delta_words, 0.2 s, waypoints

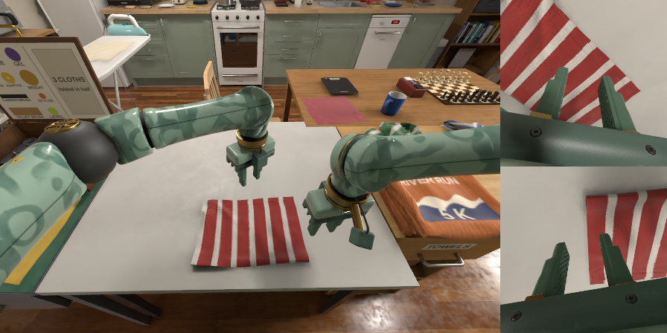R 159 416 215, -4 100 1, -98 -4 -21, 35. L -1 415 361, -4 100 0, 82 3 58, 35. Base. Head 0 46. Camera 1305, 0 72 70, 100 0 0

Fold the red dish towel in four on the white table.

R left 6 near 4 tipnear 1 cw 3 tipleft 1 L right 21 near 1 cw 9 tipleft 1 B500500500
